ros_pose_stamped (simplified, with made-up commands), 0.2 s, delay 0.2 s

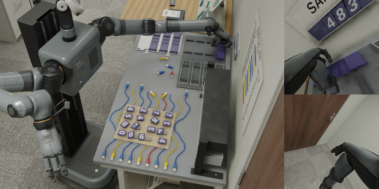R 359 -518 313, 0 0 -100, 71 -71 0, 96, tips 17 -13 122, 29 106 123, 6 107 125, -18 107 121. L 608 692 28, -1 1 -100, -90 -43 0, 30, tips 17 -15 108, 27 -78 109, 6 -43 75, -13 -40 67. Base. Camera 902 -933 1296, -31 61 -73, 89 45 -1
right_pose: {position: {x: 0.3589, y: -0.5179, z: 0.3131}, orientation: {x: 0.924, y: 0.382, z: -0.003, w: 0.001}}
right_gripper: {position: 0.0960}
right_thumb: {thumb_x: 0.0169, thumb_y: -0.0127, thumb_z: 0.1219}
right_index: {index_x: 0.0291, index_y: 0.1060, index_z: 0.1235}
right_middle: {middle_x: 0.0056, middle_y: 0.1070, middle_z: 0.1246}
right_ring: {ring_x: -0.0180, ring_y: 0.1068, ring_z: 0.1211}
left_pose: {position: {x: 0.6079, y: 0.6921, z: 0.0275}, orientation: {x: -0.844, y: 0.536, z: 0.006, w: 0.002}}
left_gripper: {position: 0.0298}
left_thumb: {thumb_x: 0.0175, thumb_y: -0.0146, thumb_z: 0.1081}
left_index: {index_x: 0.0268, index_y: -0.0783, index_z: 0.1095}
left_middle: {middle_x: 0.0056, middle_y: -0.0435, middle_z: 0.0750}
left_ring: {ring_x: -0.0131, ring_y: -0.0400, ring_z: 0.0665}
base: {forward: 0.0000, left: 0.0000, turn_left: 0.000}

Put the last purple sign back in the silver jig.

right_pose: {position: {x: 0.3587, y: -0.5181, z: 0.3131}, orientation: {x: 0.924, y: 0.382, z: -0.003, w: 0.001}}
left_pose: {position: {x: 0.6089, y: 0.6929, z: 0.0201}, orientation: {x: -0.844, y: 0.536, z: 0.003, w: 0.003}}
left_gripper: {position: 0.0303}
left_thumb: {thumb_x: 0.0167, thumb_y: -0.0149, thumb_z: 0.1081}
left_index: {index_x: 0.0265, index_y: -0.0781, index_z: 0.1095}
left_middle: {middle_x: 0.0056, middle_y: -0.0435, middle_z: 0.0743}
left_ring: {ring_x: -0.0132, ring_y: -0.0400, ring_z: 0.0666}
